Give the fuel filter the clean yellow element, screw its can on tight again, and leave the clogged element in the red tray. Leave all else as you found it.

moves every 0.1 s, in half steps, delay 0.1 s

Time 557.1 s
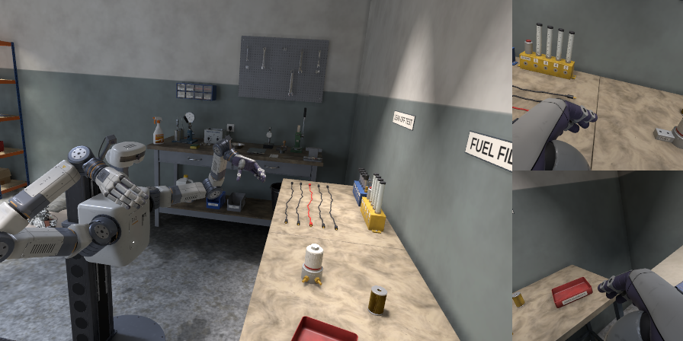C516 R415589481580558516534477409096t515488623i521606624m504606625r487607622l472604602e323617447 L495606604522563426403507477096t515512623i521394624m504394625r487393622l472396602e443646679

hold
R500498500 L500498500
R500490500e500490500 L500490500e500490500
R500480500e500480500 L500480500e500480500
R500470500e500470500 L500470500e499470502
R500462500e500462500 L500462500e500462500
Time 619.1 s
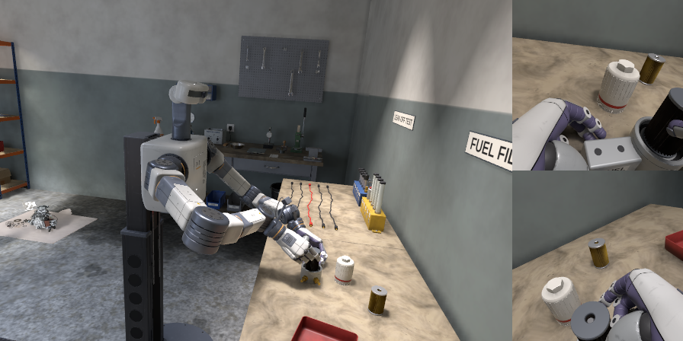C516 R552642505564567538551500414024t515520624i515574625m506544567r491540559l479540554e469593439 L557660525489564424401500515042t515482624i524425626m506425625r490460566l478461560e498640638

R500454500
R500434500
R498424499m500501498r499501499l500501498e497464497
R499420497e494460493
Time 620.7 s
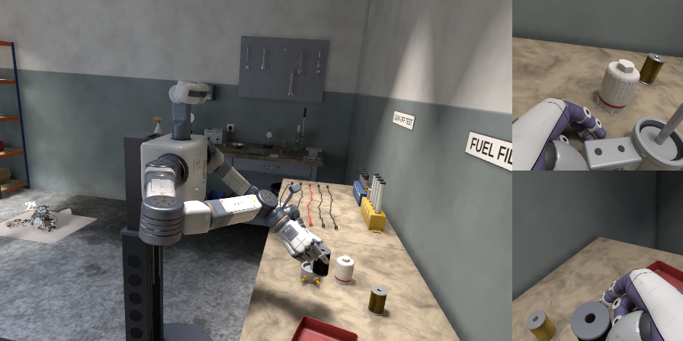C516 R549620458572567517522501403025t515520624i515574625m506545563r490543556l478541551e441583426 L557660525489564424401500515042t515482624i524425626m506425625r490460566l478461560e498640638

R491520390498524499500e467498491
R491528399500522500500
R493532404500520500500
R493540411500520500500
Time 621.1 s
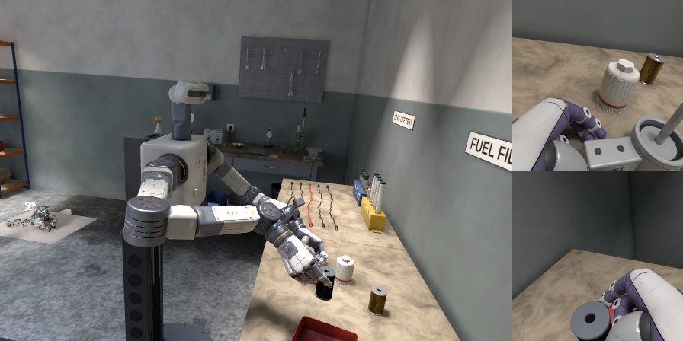C516 R548623439574567507509500400025t515520624i515574625m506545563r490543556l478541551e436583425 L557660525489564424401500515042t515482624i524425626m506425625r490460566l478461560e498640638

R493542415500518500500
R494542422500518500500
R493534433500516500500
R496526452498512499500
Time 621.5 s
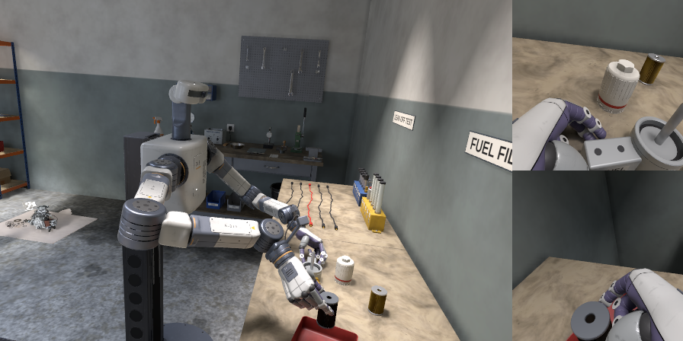C516 R546632421574567497496500400025t515520624i515574625m506545563r490543556l478541551e434586425 L557660525489565424401500515042t515482624i524425626m506425625r490460566l478461560e498640638

R498516471
R500508487500502500500
hold
hold
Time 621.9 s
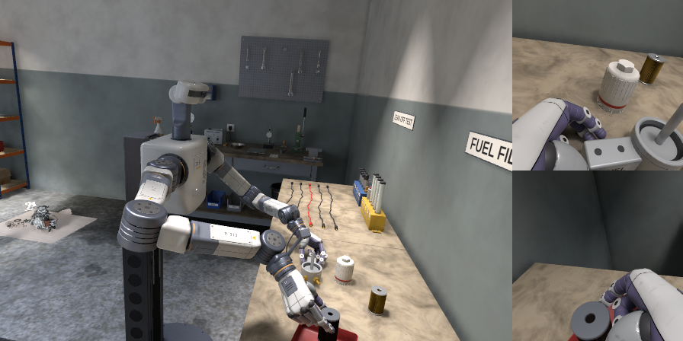C516 R546635415574567494492500400025t515520624i515574625m506545563r490543556l478541551e434586425 L557660525489565424401500515042t515482624i524425626m506425625r490460566l478461560e498640638

hold
R493516510
R488536516
R486556516
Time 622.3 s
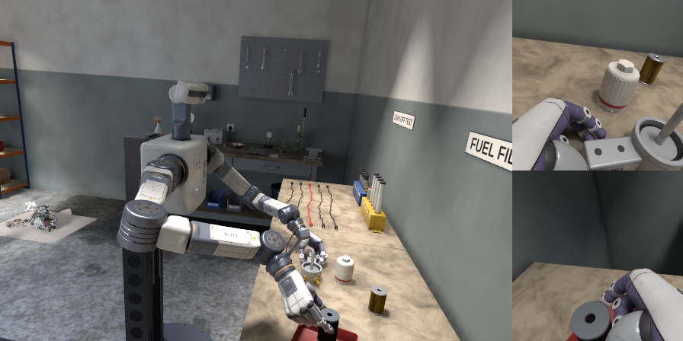C516 R545637416574567494492500400025t515520624i515574625m506545563r490543556l478541551e434586425 L557660525489564424401500515042t515482624i524425626m506425625r490460566l478461560e498640638

R491560509e516506503
R497556505e518508504
R501542503
R500528500
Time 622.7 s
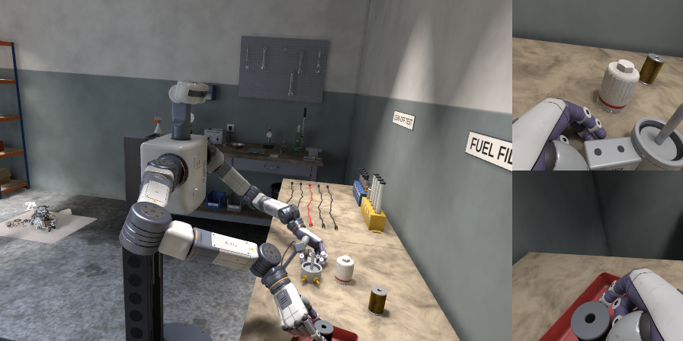C516 R544648418574567494492500400025t515520624i515574625m506545563r490543556l478541551e436589425 L557660525489565424401500515042t515482624i524425626m506425625r490460566l478461560e498640638

R498516499t500510498i501490499
Rt500503500i500497500
Rt500499500i500501500
Rt500497500i500503500
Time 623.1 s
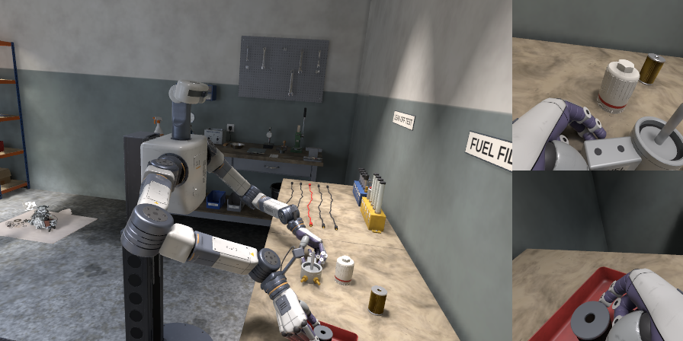C516 R544650418575566494492500400026t515519625i514575626m506545563r490543556l478541551e437589426 L557660525489564424401500515042t515482624i524425626m506425625r490460566l478461560e498640638

Rt500495500i500505500
Rt500487500i500512500m500499505r500498504l500500503
Rt500490500i500509500m500499506r500499504l500499503
Rm500500506r500498507l501498506
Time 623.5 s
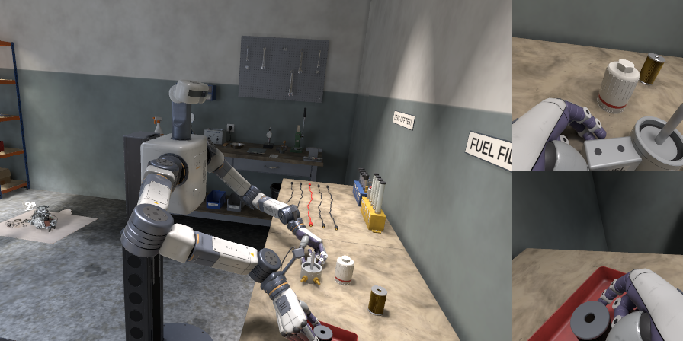C516 R544650418574567494492500400041t515509625i514586626m507544567r490541559l478541553e437589426 L557660525489564424401500515042t515482624i524425626m506425625r490460566l478461560e498640638

R500498500t500497500m500500506
R496482500t500499500m500499505r500500504l500500503
R491462500m500499504r500500502l500500502
R487438505500498500500r500500502l500500502
